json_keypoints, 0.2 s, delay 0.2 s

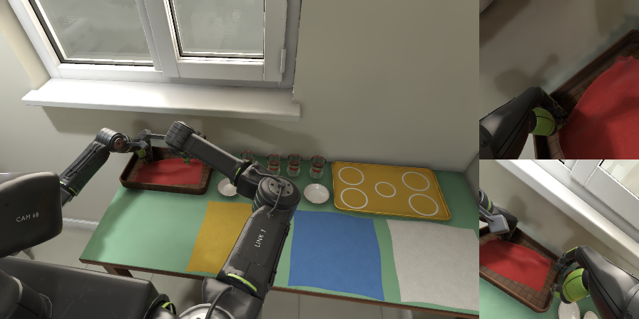R 600 17 147, 4 11 -99, 99 9 5, 23, tips 15 28 124, 23 66 125, 6 66 125, -10 40 66, -21 39 59. L 678 228 22, 0 -6 -100, -100 6 -1, 0, tips 14 -39 125, 24 -47 125, 6 -49 126, -10 -40 59, -21 -40 53. Base. Camera -33 -301 819, 68 16 -71, 18 -98 -5
{"right": {"points": [594.7, 4.5, 266.6, 578.0, 15.2, 146.3, 621.1, 19.2, 148.5], "thumb": [15.1, 27.8, 124.2], "index": [23.5, 65.9, 125.3], "middle": [6.4, 66.4, 124.9], "ring": [-9.6, 40.0, 65.7], "little": [-21.0, 39.4, 59.2]}, "left": {"points": [677.5, 234.5, 141.7, 667.8, 228.2, 21.8, 687.8, 227.0, 22.0], "thumb": [14.3, -39.3, 124.9], "index": [24.5, -47.2, 124.7], "middle": [5.9, -48.9, 126.4], "ring": [-10.0, -40.2, 58.8], "little": [-21.1, -39.9, 53.0]}, "base": [0.0, 0.0, 0.000]}

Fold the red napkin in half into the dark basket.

{"right": {"points": [595.0, 4.7, 266.4, 578.1, 15.4, 146.1, 621.7, 19.4, 148.3], "thumb": [14.8, 28.0, 124.8], "index": [24.1, 66.5, 125.0], "middle": [6.4, 66.3, 124.8], "little": [-21.6, 39.5, 59.6]}, "left": {"points": [684.9, 233.9, 142.1, 675.3, 227.6, 22.2, 695.2, 226.3, 22.3], "thumb": [19.2, -71.9, 108.6], "index": [18.7, -33.7, 118.3], "middle": [4.3, -31.8, 116.1], "ring": [-10.0, -41.3, 56.7], "little": [-21.2, -41.3, 50.9]}, "base": [0.0, -0.1, 0.000]}
